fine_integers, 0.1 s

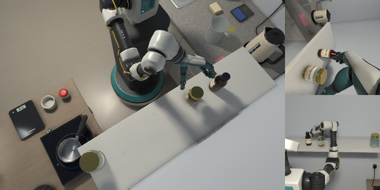R 549 -105 124, 69 -6 -72, 9 100 0, 96, tips 15 -12 123, 21 106 124, 4 106 125, -13 107 122, -28 104 102. Camera 661 -453 817, -23 19 -95, 54 84 4
54911,-10474,12353,1057,23706,-449,9600,1498,-1205,12306,2111,10566,12423,396,10634,12532,-1254,10669,12162,-2814,10437,10222

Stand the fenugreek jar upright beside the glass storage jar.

55152,-10603,11290,1058,23708,-448,9600,1492,-1200,12307,2112,10562,12425,393,10631,12533,-1256,10666,12164,-2815,10434,10224
